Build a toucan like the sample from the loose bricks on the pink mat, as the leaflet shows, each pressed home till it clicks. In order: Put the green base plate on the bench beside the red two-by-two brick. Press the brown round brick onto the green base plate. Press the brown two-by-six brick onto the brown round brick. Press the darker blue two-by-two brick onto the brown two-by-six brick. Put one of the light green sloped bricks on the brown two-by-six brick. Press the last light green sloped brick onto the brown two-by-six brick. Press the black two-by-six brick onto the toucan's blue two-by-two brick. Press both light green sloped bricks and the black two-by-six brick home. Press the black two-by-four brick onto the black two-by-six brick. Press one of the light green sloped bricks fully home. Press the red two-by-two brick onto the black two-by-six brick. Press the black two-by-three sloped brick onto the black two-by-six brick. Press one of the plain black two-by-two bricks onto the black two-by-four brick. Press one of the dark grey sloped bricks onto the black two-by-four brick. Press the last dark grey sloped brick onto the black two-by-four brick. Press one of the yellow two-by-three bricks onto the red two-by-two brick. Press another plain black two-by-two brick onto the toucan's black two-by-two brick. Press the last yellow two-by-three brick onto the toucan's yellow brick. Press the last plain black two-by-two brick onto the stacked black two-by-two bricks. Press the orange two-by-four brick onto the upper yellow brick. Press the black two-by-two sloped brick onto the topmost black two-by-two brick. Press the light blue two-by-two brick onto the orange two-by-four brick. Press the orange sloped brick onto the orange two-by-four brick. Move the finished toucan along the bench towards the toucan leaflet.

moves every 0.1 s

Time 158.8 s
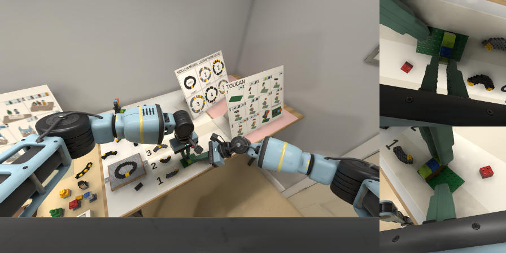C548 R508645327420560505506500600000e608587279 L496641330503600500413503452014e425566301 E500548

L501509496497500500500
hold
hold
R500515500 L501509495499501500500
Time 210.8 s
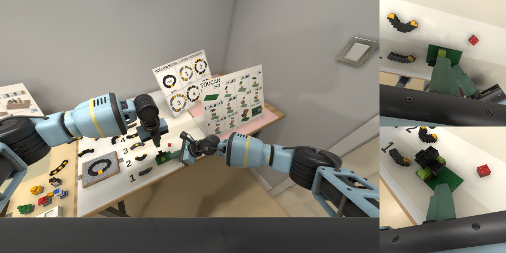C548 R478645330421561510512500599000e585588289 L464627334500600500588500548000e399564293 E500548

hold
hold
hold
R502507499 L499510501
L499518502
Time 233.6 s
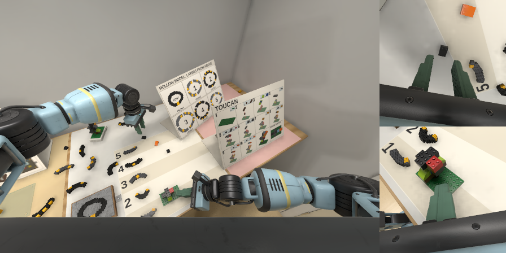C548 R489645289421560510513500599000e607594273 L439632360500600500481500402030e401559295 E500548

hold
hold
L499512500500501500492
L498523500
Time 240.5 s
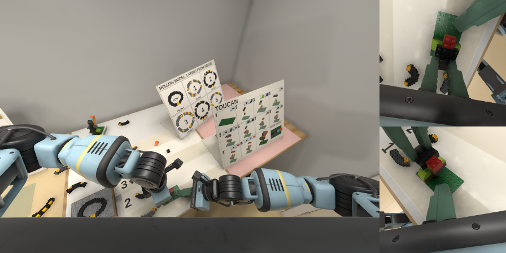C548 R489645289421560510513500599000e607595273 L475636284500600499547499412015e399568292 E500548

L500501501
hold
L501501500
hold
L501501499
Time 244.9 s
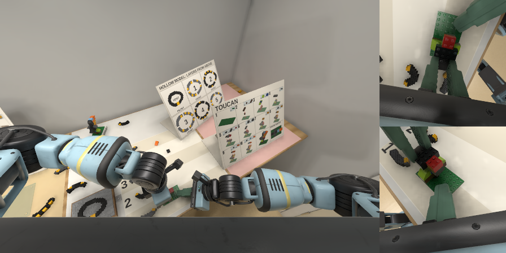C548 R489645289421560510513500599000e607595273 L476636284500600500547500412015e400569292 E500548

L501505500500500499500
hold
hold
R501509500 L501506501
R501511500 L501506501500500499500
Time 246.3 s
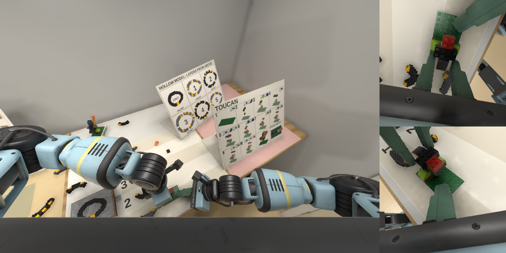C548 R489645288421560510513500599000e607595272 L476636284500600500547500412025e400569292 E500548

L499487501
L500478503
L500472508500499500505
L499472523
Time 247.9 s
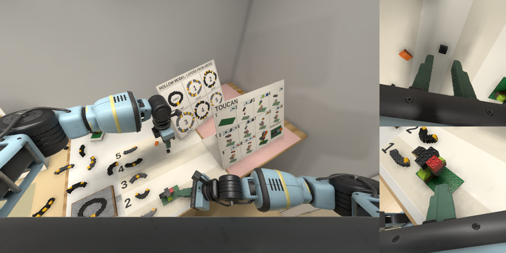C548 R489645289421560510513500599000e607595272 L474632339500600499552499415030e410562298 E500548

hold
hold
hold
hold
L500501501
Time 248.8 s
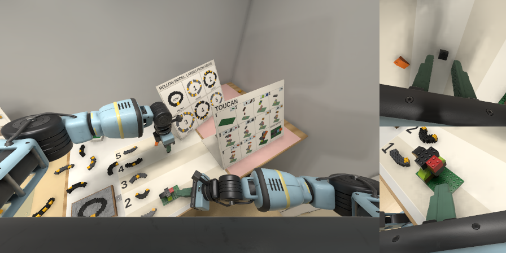C548 R489645289421560510513500599000e607595273 L474640338500600500547500412030e411565298 E500548

L500521499
L500518500
L500514501
L500507501
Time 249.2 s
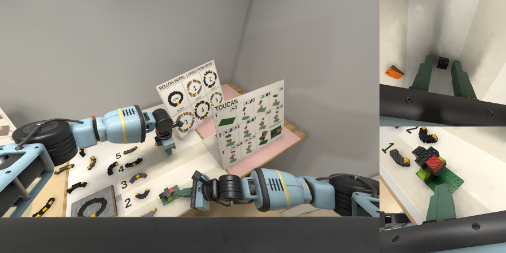C548 R489645289421560510513500599000e607595273 L474647338500600500546500411030e412570297 E500548

hold
hold
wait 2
L500501500500500500470
hold
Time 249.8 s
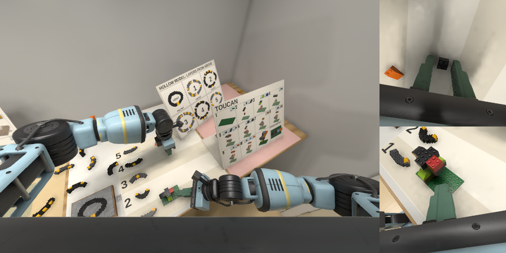C548 R489645289421560510513500599000e607595273 L474647338500600500546500411021e412570297 E500548

hold
hold
R501505500 L500493500
R502501500 L500480501e495487503
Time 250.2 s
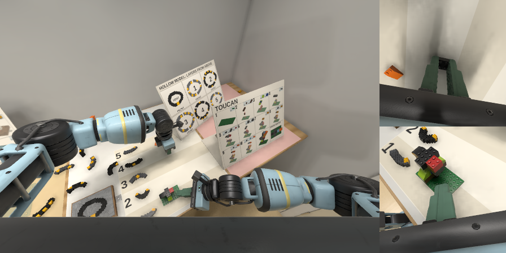C548 R489645289421560510513500599000e607595272 L474646338500600500546500411014e412569297 E500548

R509494499 L500466501500502500500e493480504
R520485498 L500457500500507500500e493477503
R524472498500502499500 L507454497500512500500e497476504
R521461498500507499500 L517458492499514500500e506478506
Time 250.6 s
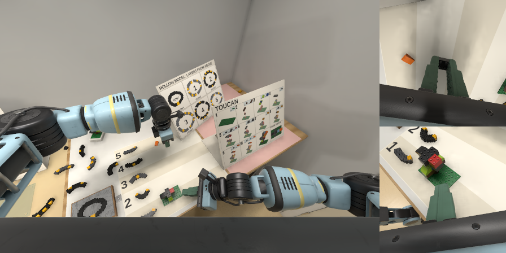C548 R496638288422562511514500599000e613589271 L475628338500600501538500407014e409560298 E500548

R517455504499511498500 L527465487499515500500
R515452515499513498500 L535469485500515500500
R517458526500514499500e511483502 L539477482500515500500
R522466535500515500500e513480501 L540482481500515500500
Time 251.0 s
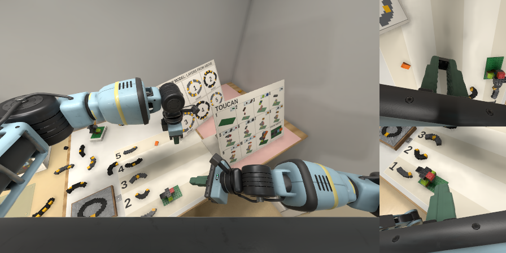C548 R504619294427564525532500595000e620584269 L489615331500600500516500401014e417553302 E500548

R526474541500515500500e514480498 L536485484500512500500
R527479544500515501500e513483496 L528490487499509500500
R525484540501513502500e511487495 L516495492499506500500
R519489531501510501500e508491496 L506499497
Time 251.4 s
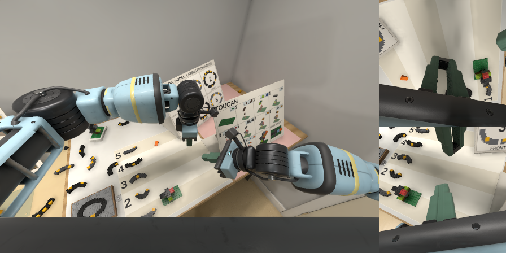C548 R515609311433562541552500585000e625576267 L501610325500600500501500400014e427551304 E500548

R512493519501506501500
R505497509
R501501502500501500500
hold
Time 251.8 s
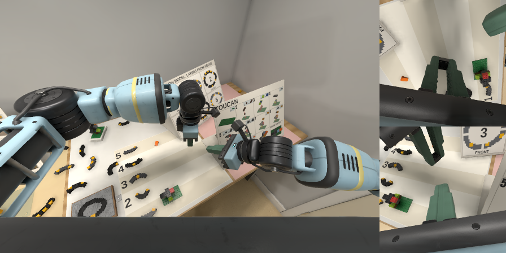C548 R518607317435561545557500582000e626575267 L501610325500600499501499400014e427551304 E500548

hold
B498499504
B493494514
B486488529
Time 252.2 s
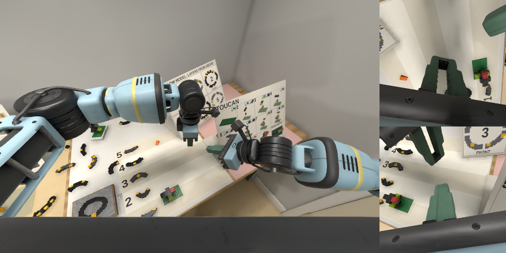C548 R518607316435562545557500582000e627575266 L501610325500600499501499400014e428551303 E500548

B479482544
B473477556
B469473565
B467471570
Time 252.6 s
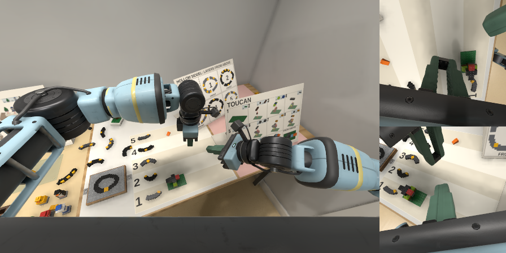C548 R518607316435562545557500582000e626575267 L501610325500600499501499400014e427551304 E500548

B467471572
B468472569
B471474563
B475478554
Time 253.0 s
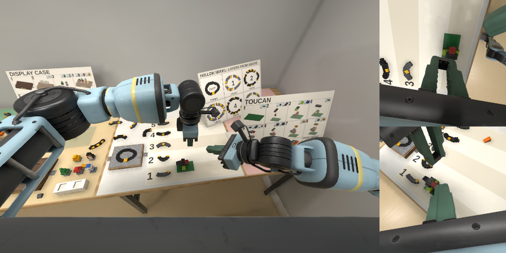C548 R518607317435562545557500582000e626575267 L501610325500600500501500400014e427551304 E500548

B481483542
B487489527
B495496512
hold
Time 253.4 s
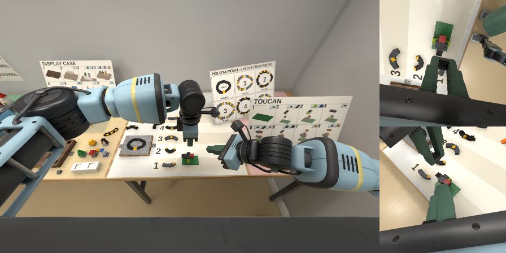C548 R518607317435561545557500582000e626575267 L501610326500600500501500400014e426551304 E500548

hold
hold
hold
hold
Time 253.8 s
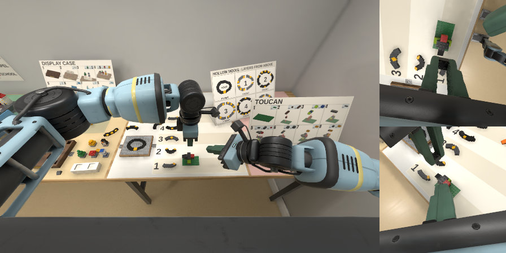C548 R518607317435562545557500582000e626575267 L501610325500600499501499400014e427551304 E500548

hold
hold
R497513502500499500500 L497509501
R495527504500498500500 L494518501
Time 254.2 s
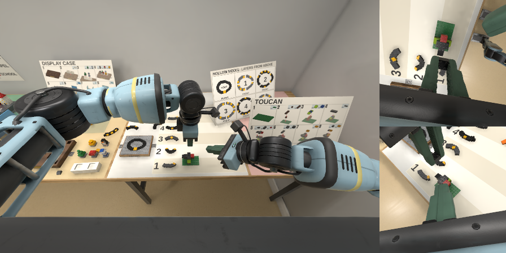C548 R518609317435562545556500583000e626576267 L501612326500600500501500400014e427552304 E500548

R494539504500497500500 L494528501500499500500
R495545504500497500500 L497531501
R496548503500497500500e492516498 L499528501
R496545502500498500500e491515499 L500518500501500500500
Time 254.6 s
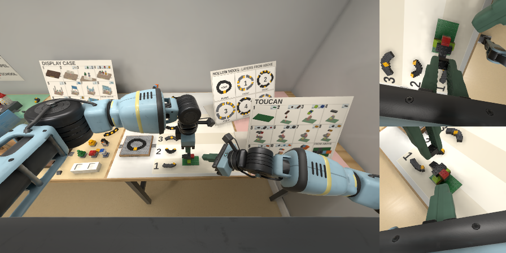C548 R515628318433562541552500585000e622584266 L499624326500600499502499400014e426559303 E500548

R493533504500499500500 L500509500
R491521505
R493510504
hold
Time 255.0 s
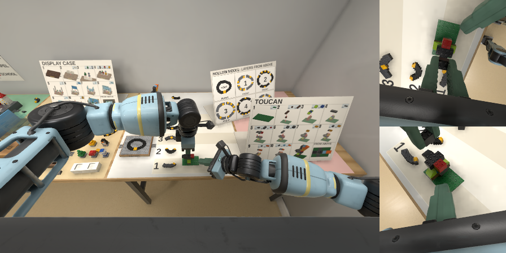C548 R512638320432562540551500586000e618589267 L499626326500600500502500400014e426560302 E500548

hold
hold
hold
R497506503 L501505499
R494513506 L502511498
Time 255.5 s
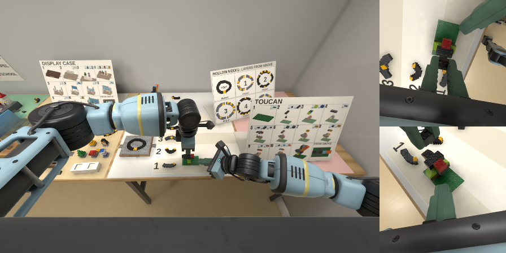C548 R512639321433562541552500586000e617589267 L499627326500600500502500400014e426560302 E500548

R493515506 L502514498
R495512505 L501512499
R497511503 L500511500
R498510501 L500510500
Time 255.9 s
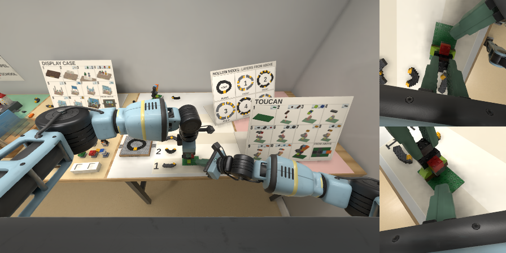C548 R509645323432561540551500586000e613592268 L500632325500600500502500400014e427563302 E500548

R500507500 L500506500
hold
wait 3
L500500501
L500500501500499500500
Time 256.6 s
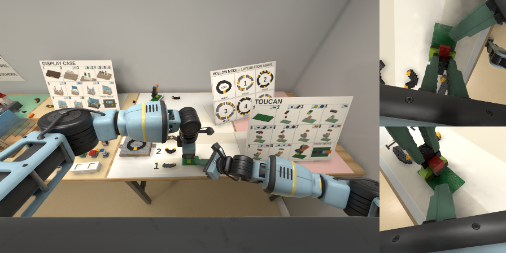C548 R509645323432561541551500586000e613593268 L500634325500600500502500400014e427564302 E500548

hold
hold
L501501501
L502502501
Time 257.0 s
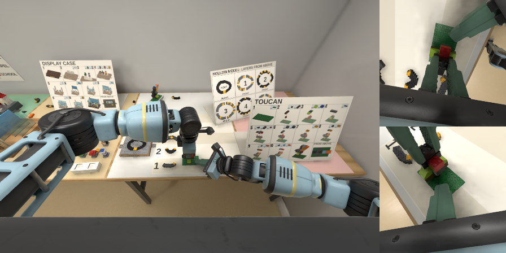C548 R509645323432561541551500586000e613593268 L500634326500600500502500400014e428564302 E500548

L502503501
hold
L501502501
L501501501
L500501502
L499501502
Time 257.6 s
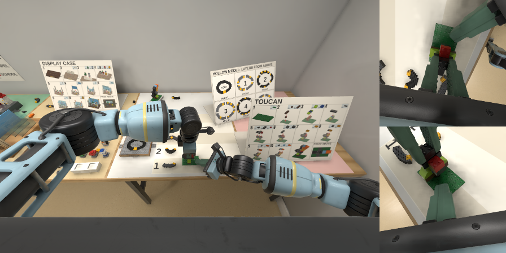C548 R509645323432561541551500586000e613593268 L500634326500600500502500400014e428564302 E500548

L499500501
L499500500
L499501499
L500501499
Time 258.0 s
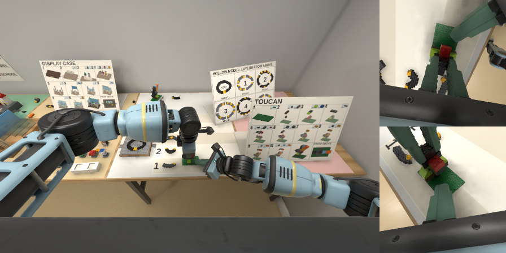C548 R509645323432561541551500586000e613593268 L500634326500600500502500400014e427564302 E500548

L501502499
L502502500
L502501501
L501501501
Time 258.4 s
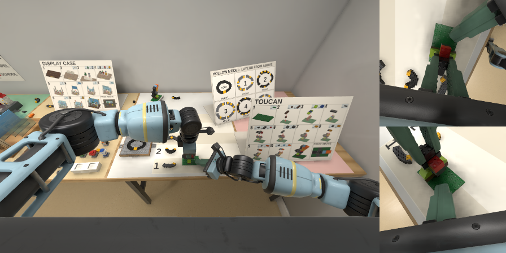C548 R509645323432561541551500586000e613593268 L500634326500600500502500400014e428565302 E500548

L500501502
hold
L499501501
L499501500
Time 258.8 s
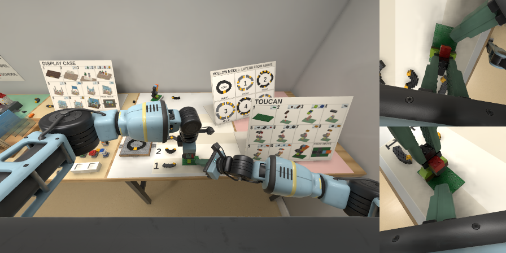C548 R509645323432561541551500586000e613593268 L500634326500600500502500400014e428565302 E500548

hold
L500501500
hold
L501501500
hold
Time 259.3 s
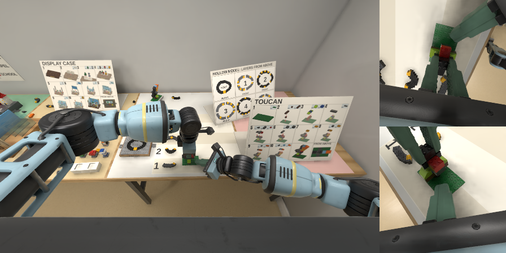C548 R509645323432561541551500586000e613593268 L500634326500600500502500400014e428565302 E500548

hold
L500501501
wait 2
L500503500
L500504500
L499505500
L499506500
hold
L499506500
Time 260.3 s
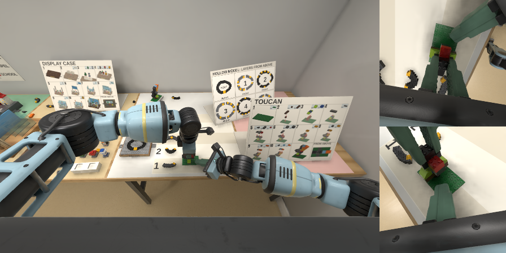C548 R509645323432561541551500586000e613593268 L500634326500600500502500400014e428565302 E500548

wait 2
L500503500
L500501500499500500510
L500500500
L500500501500500500500
hold
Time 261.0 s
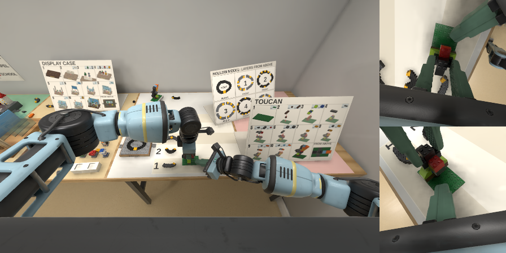C548 R509645323432561541551500586000e613593268 L500634326500600500502500400024e428565302 E500548

L500499501
L500495500
L499488500
L493479500500498500500
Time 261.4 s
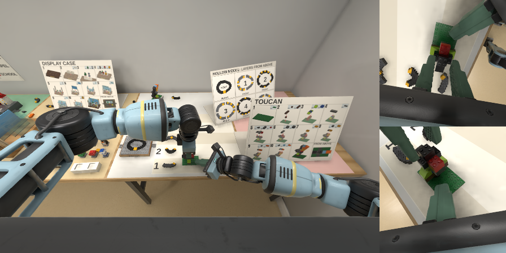C548 R509645323432561541551500586000e613593268 L499630325500600500503500400024e427564302 E500548

L484473499500494500506
L469475496500489500500
L455481495499485500500e456487492
L448489494499484500500
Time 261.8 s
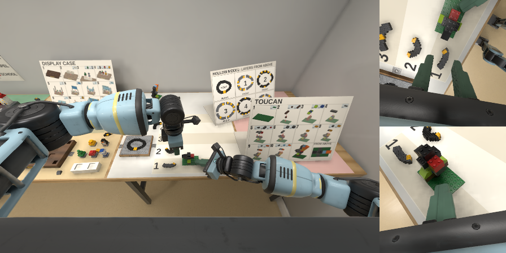C548 R509645323432561541551500586000e613593268 L484620324500600500520500402030e414558300 E500548

L446495494500484500500
L445499493500483500500
L445500494499483500500
L445500494499483500500e457495472
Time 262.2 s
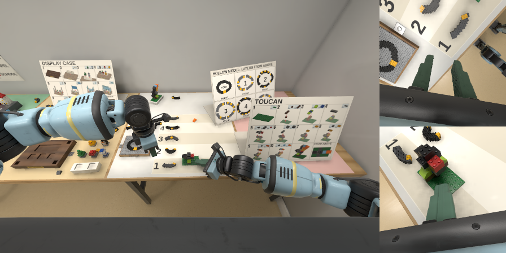C548 R509645323432561541551500586000e613593268 L461619321501600500544500410030e392557291 E500548

L446501494499483501500e459494470
L446501494500483501500e462495468
L446501493500483500500e464496465
L445500493500483500500e467495463
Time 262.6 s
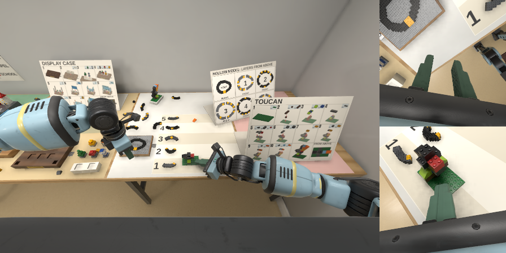C548 R509645323432561541551500586000e613593268 L437620318500600500566500425030e375555276 E500548

L445500494499484500500e471494463
L446501494499484500500
L446501494500483501500
L445500493500483501500
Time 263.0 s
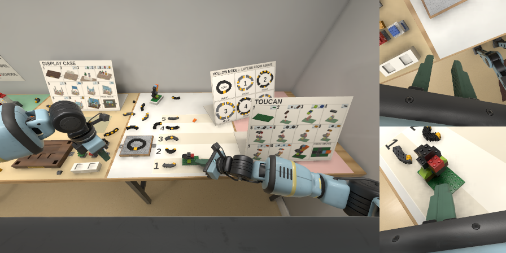C548 R509645323432561541551500586000e613593268 L413620316500600500582500443030e364553260 E500548

L445500493500483500500
L446500494500483500500
L446501495500483500500
L445501494500483500500
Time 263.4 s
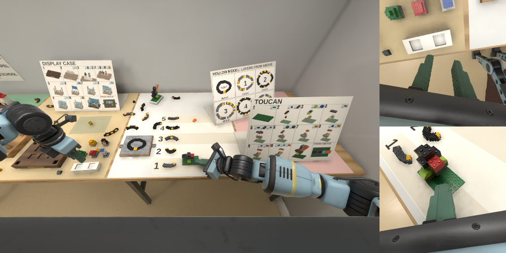C548 R509645323432561541551500586000e613593268 L389620313501600500594500466030e357550245 E500548

L445501493500483500500
L446503494500483501500
L447507494499484501500
L450516494500484500500
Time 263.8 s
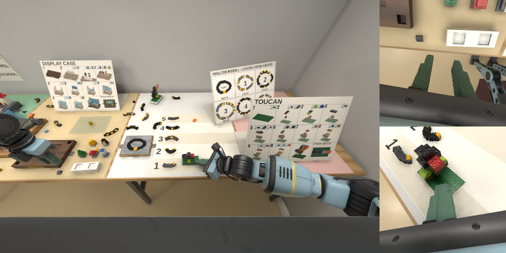C548 R509645323432561541551500586000e613593268 L366622310500600500600500491030e355549236 E500548

L456523495500484500500
L472526497500487501500
L487524499500491501500
L497516500500495500500
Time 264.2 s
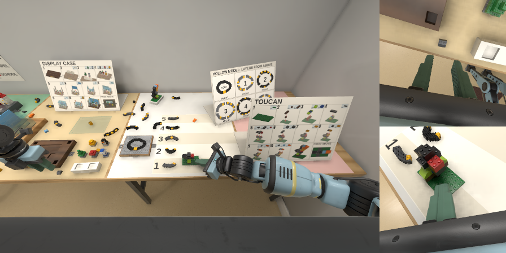C548 R509645323432561541551500586000e613593268 L355632308500600500600500508030e355551236 E500548

hold
hold
hold
L498507503500499501500
L497513505
